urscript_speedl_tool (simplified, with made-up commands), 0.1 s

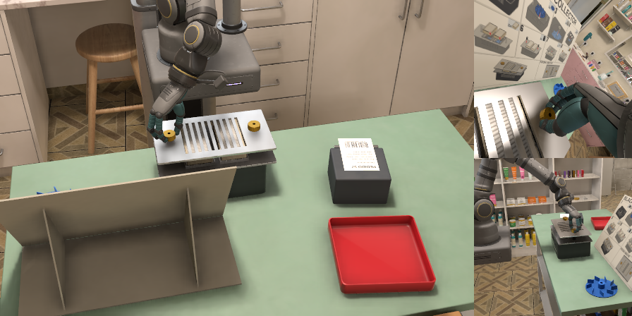R -150 826 1083, 0 100 0, -80 0 -60, 20, tips 13 21 104, 20 54 105, 4 55 105. Base. Camera 1748, 0 64 77, 100 0 0

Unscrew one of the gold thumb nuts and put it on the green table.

speedl(in_tool([-0.001, -0.004, 0.005, 0.02, -0.01, -1.47]), a=5)
rq_move(237)
set_thumb([0.000, 0.000, 0.000])
set_index([0.000, 0.000, 0.000])
set_middle([0.000, 0.000, 0.000])
set_base([0.000, 0.000, 0.00])
